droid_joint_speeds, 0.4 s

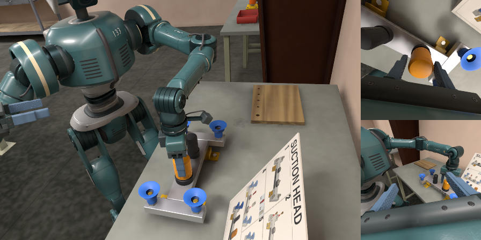R joints 2 50 37 120 -42 91 -53, 303 -274 1187, 11 98 -18, 98 -7 20, 110. L joints 86 3 -88 66 -95 90 113, 512 -35 962, 0 1 -100, 76 -65 0, 59. Torso joints 419. Base. Camera 984 -350 1500, -67 48 -57, 64 75 -13

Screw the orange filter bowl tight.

[0.00, 0.00, 0.00, 0.00, 0.00, 0.00, 0.00, 0.00, -0.03, -0.01, 0.05, -0.01, -0.05, 0.03, 1.95, 0.65, 0.000, 0.000, 0.000, 0.000]
